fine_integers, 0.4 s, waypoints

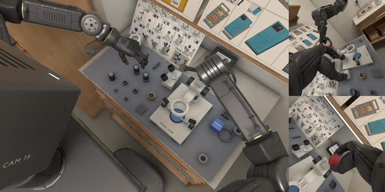R 544 -20 253, 0 2 -100, 95 31 1, 28, tips 12 19 104, 21 59 105, 6 60 105, -8 36 47, -18 35 43. L 404 189 269, 9 -24 -97, -37 89 -26, 59, tips 13 -3 104, 20 -75 106, 5 -75 105, -8 -34 55, -17 -33 50. Base. Camera 144 -141 883, 28 32 -91, 68 -73 -5
54365,-2018,25348,-18377,-25373,-250,2824,1198,1878,10398,2055,5917,10516,559,6007,10527,-811,3624,4701,-1840,3491,4303,40400,18893,26896,-6018,30115,-3972,5925,1265,-323,10413,2015,-7467,10556,508,-7547,10507,-803,-3398,5509,-1744,-3317,4974,0,0,0

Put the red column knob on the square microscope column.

54200,-1455,25179,-26252,-17090,-453,1334,1578,3837,9891,1854,4747,10226,488,4876,10217,-818,3642,4691,-1816,3495,4310,40424,18866,26888,-6022,30114,-3966,5941,1294,-238,10428,2018,-7465,10558,510,-7586,10508,-805,-3398,5472,-1775,-3318,4929,-8,3,-1
